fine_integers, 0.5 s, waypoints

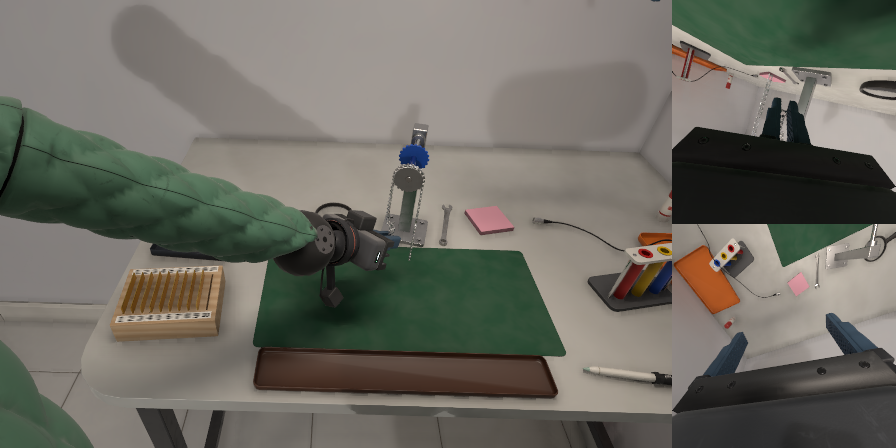R 915 27 460, 0 0 -100, 0 100 0, 110. L 717 297 97, 70 -55 -47, 57 81 -10, 10. Camera 132 298 599, 77 12 -63, 18 -98 3
91479,2727,46044,11,-31398,22,11000,71668,29715,9711,5705,20117,-4784,981

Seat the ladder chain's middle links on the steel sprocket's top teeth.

91472,2777,45993,6,-31408,8,11000,70368,28463,11711,3543,20980,-8911,807
